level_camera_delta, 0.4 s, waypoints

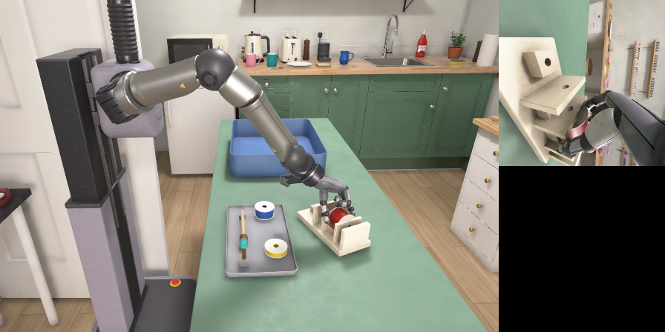R 235 515 779, 24 81 -53, 91 0 41, 46, tips 13 0 105, 12 79 106, 5 38 57, -8 34 52. Base. Camera 583, 0 43 90, 100 1 0

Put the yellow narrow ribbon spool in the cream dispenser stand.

R497468500507510497499t499500500i500501500m500499505r500500503 B500500500
